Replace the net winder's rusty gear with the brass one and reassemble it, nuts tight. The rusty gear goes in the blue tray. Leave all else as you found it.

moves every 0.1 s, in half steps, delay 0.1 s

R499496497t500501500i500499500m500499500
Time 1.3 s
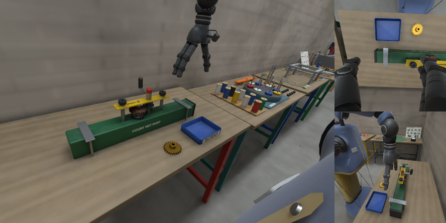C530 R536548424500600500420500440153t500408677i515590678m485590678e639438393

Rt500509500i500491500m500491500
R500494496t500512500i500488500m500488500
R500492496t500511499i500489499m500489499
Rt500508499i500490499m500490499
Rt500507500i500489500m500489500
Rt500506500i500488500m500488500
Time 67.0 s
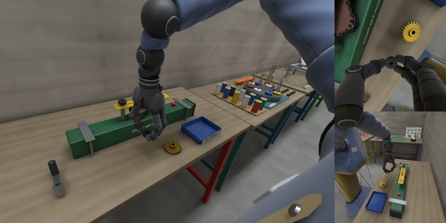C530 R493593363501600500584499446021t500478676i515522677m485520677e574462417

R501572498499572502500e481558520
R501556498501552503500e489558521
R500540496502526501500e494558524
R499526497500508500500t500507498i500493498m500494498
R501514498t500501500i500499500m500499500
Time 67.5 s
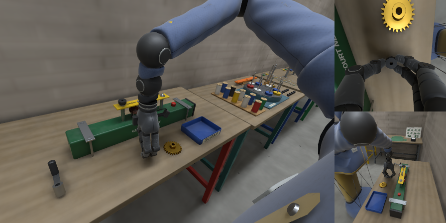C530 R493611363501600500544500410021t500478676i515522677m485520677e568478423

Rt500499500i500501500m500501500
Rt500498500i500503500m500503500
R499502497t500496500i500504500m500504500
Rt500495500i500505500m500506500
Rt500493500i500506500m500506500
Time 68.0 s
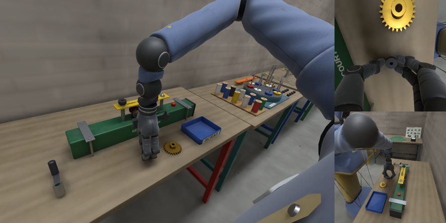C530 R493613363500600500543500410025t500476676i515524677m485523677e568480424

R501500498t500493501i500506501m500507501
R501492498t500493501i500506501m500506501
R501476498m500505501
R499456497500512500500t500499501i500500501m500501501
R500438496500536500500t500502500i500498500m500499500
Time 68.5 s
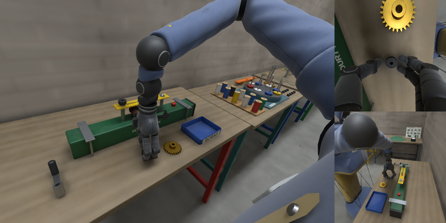C530 R493612363501600500543500410041t500468676i515531678m485530678e569479424

R500426496500560500500i500497500m500498500e529458488
R499420497500580500500e530454485
R498418499500590500500t500501500e529456482
R498418499501592498500
R492418503500592500500
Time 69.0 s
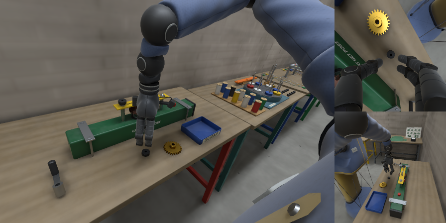C530 R493593363500600500488500401037t500469677i515529678m485529678e576468420

R485422511500592500500e525468487
R474428520500592500500e516470487
R464434528500592500500e505476487
R457446536500592500500e498466480
R451458544500592500500e491446466
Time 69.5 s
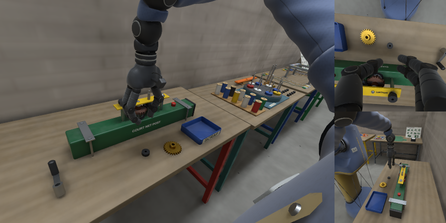C530 R488574367500600500418500443037t500470677i515529678m485529678e580458416

R448464547500592500500e483442463
R445468548500592500500e479468478
R444476550502592501500e474500495
R445486553502592501500e470518505
R451502544502584501500e469526511
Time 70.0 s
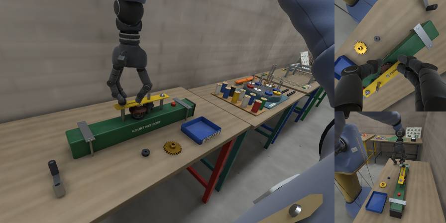C530 R474565380501600500403501523037t500470677i515529678m485529678e575449409

R467528527502568501500e473536519
R485544511502548501500t500505500i500495500m500495500e483538521
R496542500
R499526497t500505500i500495500m500495500
R500512496502500501500t500505500i500495500m500495500
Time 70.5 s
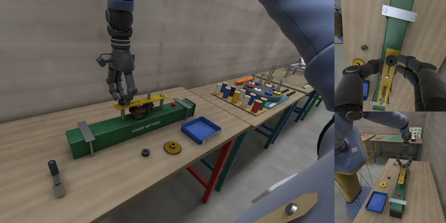C530 R467572388501600500428501570030t500473677i515525678m485526678e568456413

Rt500505500i500495500m500495500
Rt500504499i500497499m500497499
Rt500514494i500489495m500490496
R499498497500490500500t500520491i500483493m500485494
R499496497500474500500i500484494
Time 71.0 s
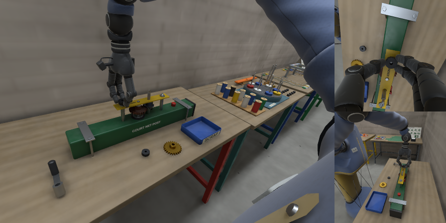C530 R467574388501600500428501570022t500478676i515522678m485521678e568457413

R498496495500458500500t500520491i500483494m500486495
R496496494500448500500t500524488i500480492m500483493e500490496
R497496492500440500500t500527487i500477491m500480492
R498496490500432500500t500530485i500475490m500478491e499486491
R499496491500424500500e501486492
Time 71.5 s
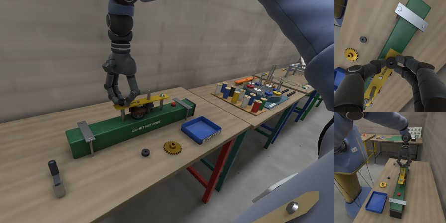C530 R467574388501600500408501538019t500479675i515521677m485520677e568455412

R499496491500416500500e502484490
R501496492498408499500e502484490
R501496492498404499500e500482489
R503496493500400500500e500482489
R503496493500398500500e498482488
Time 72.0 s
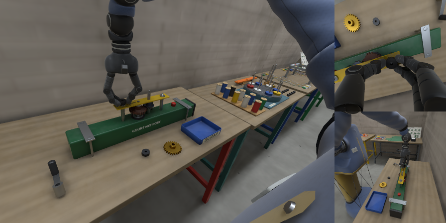C530 R467574388500600500407500463019t500479675i515521677m485520677e568450409

R505496493501398498500e499482487
R505496493501400498500e497482486
R504496495499400497500e495482485
R504496495499400497500
R505496498501398498500e494480484
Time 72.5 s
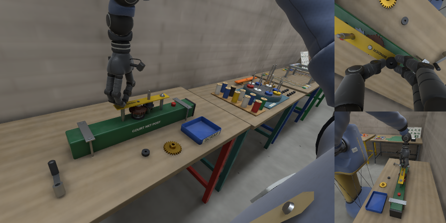C530 R466574389500600500472500404019t500479675i515521677m485520677e567444405

R505496498500396500500
R503496497500396500500e491476479
R503496499501398498500
R503496499501398498500
R503496499501396498500e490478478
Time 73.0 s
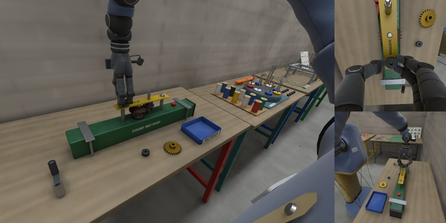C530 R466574388500600500559500420019t500479675i515521677m485520677e565438399

R503496499500396500500e489474474
R503496499500398500500
R503496499500398500500e489476474
R503496499502396501500
R501496498502396501500
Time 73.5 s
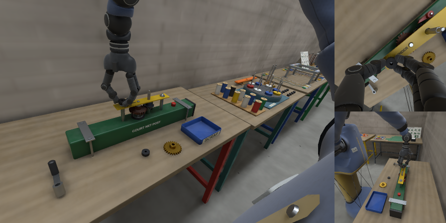C530 R466574388501600500600499499019t500479675i515521677m485519677e563431393

R503496499500396500500e488476471
R503496499500398500500
R501496498500398500500
R503496499500396500500e486478470
R503496499500402500500t500523490i500481493m500483494
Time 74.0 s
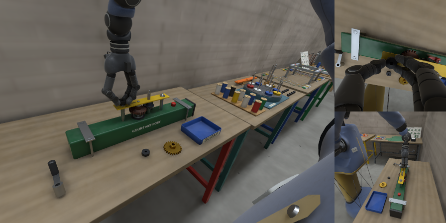C530 R466574387501600500553500585019t500479675i515521677m485519677e559423383

R501496498500432500500t500508497i500494498m500494498e494492489
R501496498500474500500t500499500i500501500m500501500e506514518
R498494499500530500500t500498500i500502500m500502500e521542554
R498494499500574500500t500497500i500503500m500503500
R498496499500596500500t500497500i500504500m500503500
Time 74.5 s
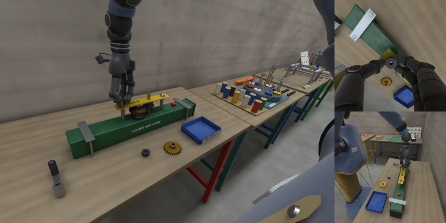C530 R466573387501600500525500597024t500476676i515523678m485522678e561425386

R497496497502602501500t500496500i500504500m500505500
R497496497502602501500t500495500i500503500m500505500e505528528
R499496497500602500500t500497500i500502500
R498498499500602500500
R498498499500602500500e502530527
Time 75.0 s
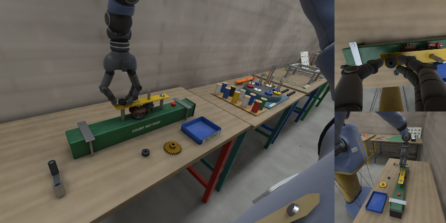C530 R466573388500600500592500540035t500470676i515528678m485527678e564433395

R500498500500602500500
R498498499500602500500e503526523
R500498500500600500500
R501498498501600498500
R501498498500602500500e504528521
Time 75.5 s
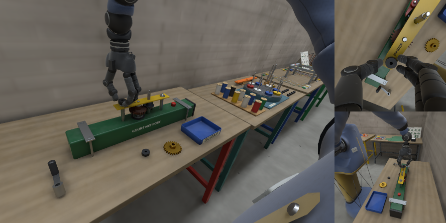C530 R466573388500600500587500451036t500470676i515528678m485528678e566439401

R501498498500602500500
R501498498500602500500
R501498498500602500500e502526520
R503498499500602500500
R502496496501600498500
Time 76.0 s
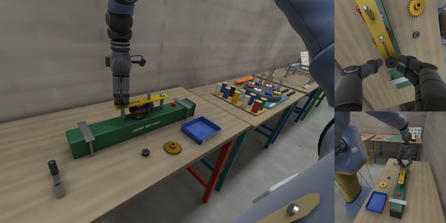C530 R466573389500600500512500401036t500470676i515528678m485528678e567446406

R502498496501600498500e500526515
R502500496500602500500
R502496496502602501500e504524517
R502496496500602500500
R500498496500600500500e501522513
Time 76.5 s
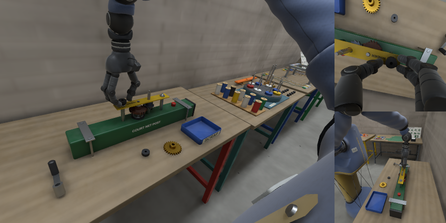C530 R467573389500600500428500430036t500470676i515528678m485528678e568452411

R502500496500596500500
R500498494500596500500e501522513
R500498494500598500500
R500498496500598500500t500504500i500495500m500496500e499522513
R499502497500596500500
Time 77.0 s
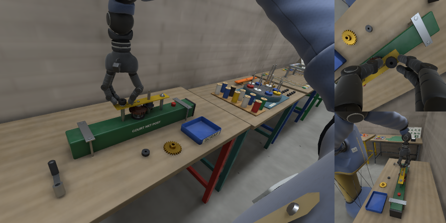C530 R467573388501600500401501513036t500470676i515528678m485528678e569458414

R499502497500588500500t500504500
R500502496500554500500t500504500i500496500m500496500e500514506
Rt500499500i500499500m500501500
Rt500510497i500492498m500493498
Rt500519492i500485494m500486495
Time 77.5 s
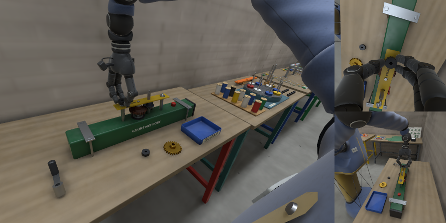C530 R467574388501600500425501566026t500475676i515523678m485523678e568461416

R499498497502492501500t500514495i500488496m500490497
R500496500500458500500t500510497i500490497m500494499
R500496500500422500500t500511496i500490497m500494498
R500496500500404500500t500514495i500487496m500491497e501484492
R500496500500402500500t500515494i500486495m500490497
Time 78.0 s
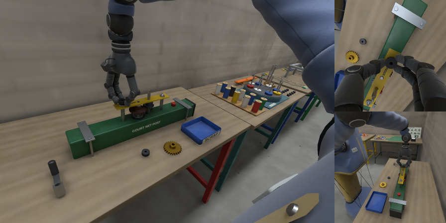C530 R467574388500600500409500542021t500478675i515522678m485520677e569460415

R498496499500404500500t500516494i500485495e498480488
R498496499500404500500t500517494m500489497
R498496499502402501500t500516494m500490497
R498496499500400500500e495482487
R497496497501398498500
